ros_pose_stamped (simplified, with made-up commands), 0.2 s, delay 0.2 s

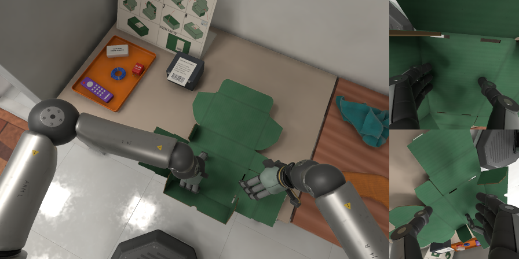R 578 -170 129, 4 30 -95, -92 38 8, 86, tips 0 -53 145, 23 51 147, 0 51 147, -23 51 147. L 529 12 26, 19 -13 -97, 98 1 19, 91, tips 0 57 145, 23 -51 145, 0 -51 147, -23 -51 146. Base. Camera 346 -40 942, 33 14 -93, 44 -90 2
right_pose: {position: {x: 0.5779, y: -0.1704, z: 0.1292}, orientation: {x: -0.544, y: 0.825, z: 0.115, w: 0.098}}
right_gripper: {position: 0.0860}
right_thumb: {thumb_x: 0.0000, thumb_y: -0.0530, thumb_z: 0.1452}
right_index: {index_x: 0.0230, index_y: 0.0507, index_z: 0.1465}
right_middle: {middle_x: 0.0000, middle_y: 0.0506, middle_z: 0.1467}
right_ring: {ring_x: -0.0230, ring_y: 0.0505, ring_z: 0.1471}
left_pose: {position: {x: 0.5294, y: 0.0117, z: 0.0255}, orientation: {x: 0.704, y: 0.700, z: 0.021, w: 0.114}}
left_gripper: {position: 0.0910}
left_thumb: {thumb_x: 0.0000, thumb_y: 0.0574, thumb_z: 0.1446}
left_index: {index_x: 0.0230, index_y: -0.0508, index_z: 0.1455}
left_middle: {middle_x: 0.0000, middle_y: -0.0514, middle_z: 0.1468}
left_ring: {ring_x: -0.0230, ring_y: -0.0507, ring_z: 0.1461}
base: {forward: 0.0000, left: 0.0000, turn_left: 0.000}

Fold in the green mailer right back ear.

right_pose: {position: {x: 0.6068, y: -0.1930, z: 0.1149}, orientation: {x: -0.444, y: 0.865, z: 0.212, w: 0.104}}
right_thumb: {thumb_x: 0.0000, thumb_y: -0.0528, thumb_z: 0.1453}
right_index: {index_x: 0.0230, index_y: 0.0503, index_z: 0.1466}
right_middle: {middle_x: 0.0000, middle_y: 0.0507, middle_z: 0.1467}
right_ring: {ring_x: -0.0230, ring_y: 0.0502, ring_z: 0.1465}
left_pose: {position: {x: 0.5320, y: 0.0125, z: 0.0123}, orientation: {x: 0.703, y: 0.700, z: 0.021, w: 0.126}}
left_gripper: {position: 0.0881}
left_thumb: {thumb_x: 0.0000, thumb_y: 0.0547, thumb_z: 0.1451}
left_index: {index_x: 0.0230, index_y: -0.0488, index_z: 0.1489}
left_middle: {middle_x: 0.0000, middle_y: -0.0515, middle_z: 0.1468}
left_ring: {ring_x: -0.0230, ring_y: -0.0510, ring_z: 0.1460}
base: {forward: 0.0000, left: 0.0001, turn_left: 0.000}
